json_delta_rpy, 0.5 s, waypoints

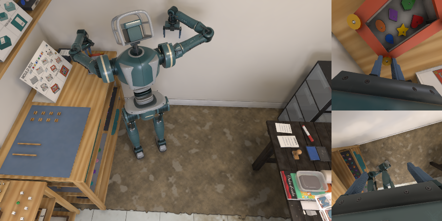R 331 -357 287, 1 1 -100, -39 -92 -1, 110. L 608 318 79, 0 0 -100, -51 86 0, 25. Base. Camera -1105 201 1402, 55 -19 -81, -33 -94 0

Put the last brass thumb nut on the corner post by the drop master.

{"right": {"position": {"x": 0.3, "y": -0.1, "z": -0.2}}, "left": {"position": {"x": -0.1, "y": -0.8, "z": -0.6}, "rotation": {"roll": 0.0, "pitch": 0.0, "yaw": -34.8}, "grip": 0.36}, "base": {"forward": 0.0, "left": -0.1, "turn_left": 0.0}}
